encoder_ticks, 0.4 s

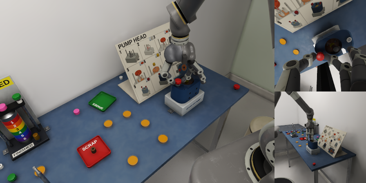R joints -6 23 -10 117 -10 47 86, 526 -32 175, -1 -3 -100, -23 -97 3, 21, tips 0 -24 175, 30 95 176, 0 21 177, -30 96 176. Torso joints 858. Base. Camera -13 329 703, 70 -23 -68, -37 -92 -7
1984,2307,1938,3382,1938,2586,3023,21,0,-24,175,30,95,176,0,21,177,-30,96,176,858,0,0,2048

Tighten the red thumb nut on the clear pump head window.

1879,2328,1805,3368,2028,2621,3510,6,0,-13,171,30,94,176,0,4,171,-30,95,176,858,0,0,2048
